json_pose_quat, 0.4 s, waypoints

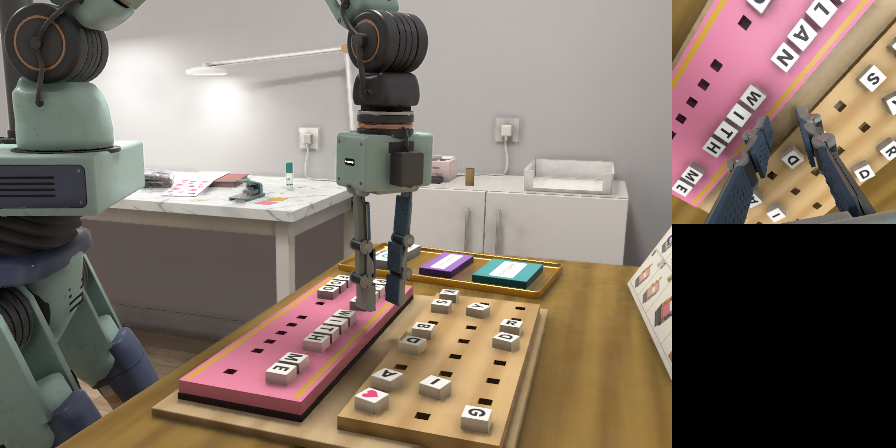R 466 -234 76, -1 1 -100, 85 52 0, 31. Base. Camera 385 -993 307, 4 98 -20, 100 -4 0
{"arm": {"position": [0.466, -0.234, 0.076], "rotation": [0.007, -0.489, -0.872, -0.002], "gripper": 0.031}, "base": [0.000, 0.000, 0.000]}

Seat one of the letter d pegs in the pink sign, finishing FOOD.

{"arm": {"position": [0.496, -0.293, 0.065], "rotation": [0.002, -0.257, -0.966, -0.003]}}
